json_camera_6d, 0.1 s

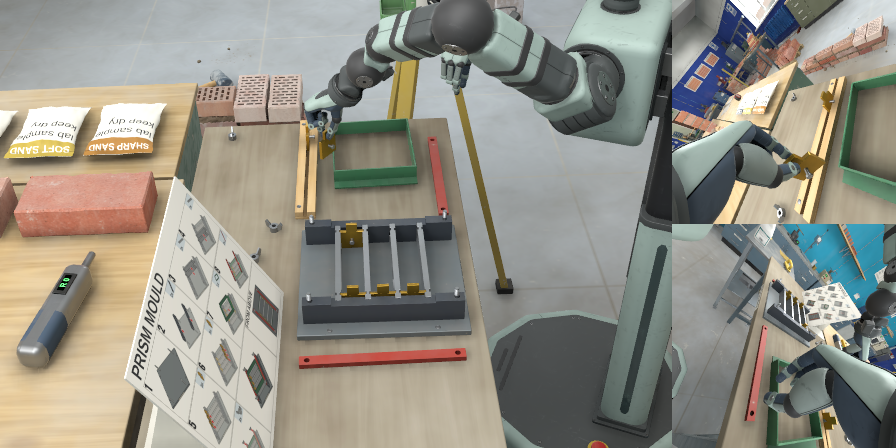R 253 -282 1796, 4 78 62, -50 56 -66, 8, tips 13 24 105, 13 54 105, 5 36 62, -8 34 55. L -20 -176 1699, 2 77 64, 86 31 -41, 0, tips 12 -32 104, 14 -46 106, 6 -38 53, -8 -36 47. Base. Camera 1065, -5 -78 -63
{"right": {"position": [0.253, -0.282, 1.796], "rotation": [0.867, 0.280, -0.412, -0.496, 0.560, -0.664], "gripper": 0.008, "thumb": [0.013, 0.024, 0.105], "index": [0.013, 0.054, 0.105], "middle": [0.005, 0.036, 0.062], "ring": [-0.008, 0.034, 0.055]}, "left": {"position": [-0.020, -0.176, 1.699], "rotation": [0.513, -0.558, 0.652, 0.858, 0.312, -0.408], "gripper": 0.000, "thumb": [0.012, -0.032, 0.104], "index": [0.014, -0.046, 0.106], "middle": [0.006, -0.038, 0.053], "ring": [-0.008, -0.036, 0.047]}, "base": [0.000, 0.000, 0.000]}

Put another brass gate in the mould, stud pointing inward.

{"right": {"position": [0.253, -0.282, 1.796], "rotation": [0.867, 0.280, -0.412, -0.496, 0.560, -0.663], "gripper": 0.008, "thumb": [0.013, 0.024, 0.105], "index": [0.013, 0.054, 0.105], "middle": [0.005, 0.036, 0.062], "ring": [-0.008, 0.034, 0.055]}, "left": {"position": [-0.005, -0.156, 1.674], "rotation": [0.648, -0.503, 0.572, 0.761, 0.403, -0.508], "gripper": 0.000, "thumb": [0.014, -0.042, 0.101], "index": [0.015, -0.035, 0.101], "middle": [0.006, -0.037, 0.054], "ring": [-0.008, -0.036, 0.047]}, "base": [0.000, 0.000, 0.000]}
